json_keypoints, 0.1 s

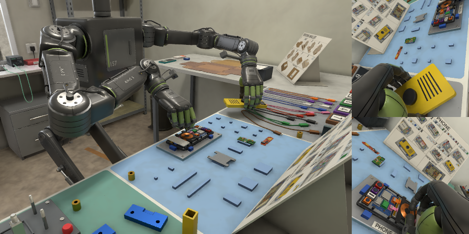R 436 -106 42, 23 -5 -97, 95 -19 24, 0, tips 17 36 106, 19 57 108, 6 43 72, -10 40 63, -21 39 57. L 525 228 53, -2 -2 -100, -53 85 0, 67, tips 16 -8 124, 21 -90 125, 4 -90 126, -12 -90 122, -27 -85 109. Base. Camera 765 -709 388, -47 79 -40, 86 51 1
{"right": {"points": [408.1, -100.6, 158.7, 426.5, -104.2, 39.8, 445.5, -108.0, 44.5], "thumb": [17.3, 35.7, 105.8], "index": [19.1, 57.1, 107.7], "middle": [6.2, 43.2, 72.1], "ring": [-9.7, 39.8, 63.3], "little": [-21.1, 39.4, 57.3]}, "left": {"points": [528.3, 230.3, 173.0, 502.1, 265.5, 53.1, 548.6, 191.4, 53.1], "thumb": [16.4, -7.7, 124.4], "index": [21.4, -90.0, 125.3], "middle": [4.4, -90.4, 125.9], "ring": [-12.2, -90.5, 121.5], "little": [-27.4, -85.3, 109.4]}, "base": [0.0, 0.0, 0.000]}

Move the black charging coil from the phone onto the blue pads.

{"right": {"points": [400.2, -102.7, 150.8, 420.0, -106.3, 31.8, 443.8, -111.1, 38.6], "thumb": [17.3, 32.5, 105.8], "index": [18.9, 60.6, 107.8], "middle": [5.7, 43.4, 73.9], "ring": [-9.7, 39.9, 65.2], "little": [-21.1, 39.2, 58.9]}, "left": {"points": [528.4, 230.4, 173.0, 506.1, 259.5, 53.1, 544.8, 197.8, 53.1], "thumb": [21.3, -68.9, 100.3], "index": [20.7, -52.0, 119.2], "middle": [5.0, -69.5, 123.3], "ring": [-11.3, -80.6, 121.2], "little": [-27.4, -85.4, 109.4]}, "base": [0.2, 0.0, 0.000]}
